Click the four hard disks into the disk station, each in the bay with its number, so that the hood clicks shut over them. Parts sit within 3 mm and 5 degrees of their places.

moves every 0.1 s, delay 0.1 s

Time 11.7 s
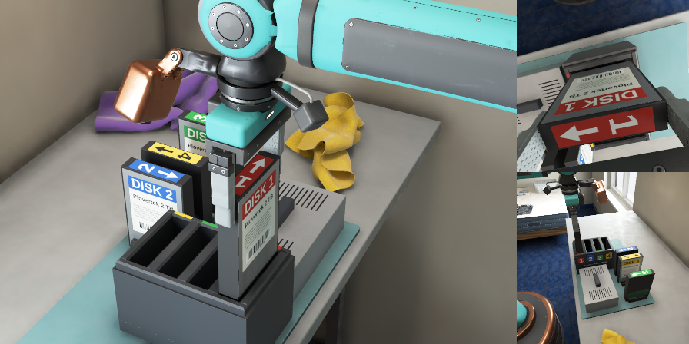C535 R500649449500600500452500412101

R501533500
R501538500
R501540500
R501538499
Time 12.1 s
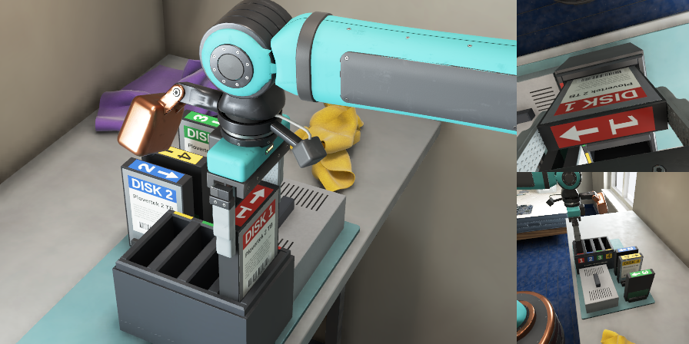C535 R500661449500600500452500412101

R501531499
R501524499
R501518500
R501514500
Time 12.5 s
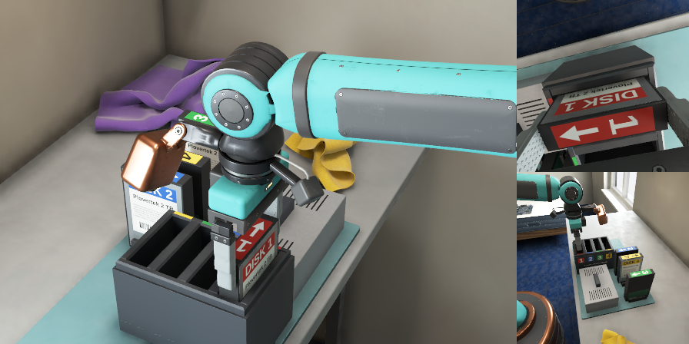C535 R499672449500600500452500412101

R501511499
R501512499
hold
R501511499
R501503499
R501495499
R501493499
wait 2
